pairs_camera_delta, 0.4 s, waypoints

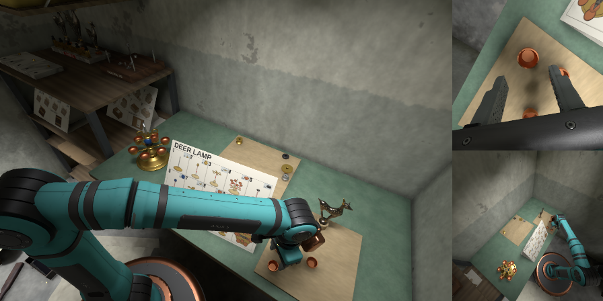R 161 332 677, -3 74 67, -27 -66 70, 52. Camera 805, 2 -74 -67

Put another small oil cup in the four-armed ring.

position x=-3 y=+53 z=+49 rotation rx=+0.0 ry=+0.0 rz=-0.4
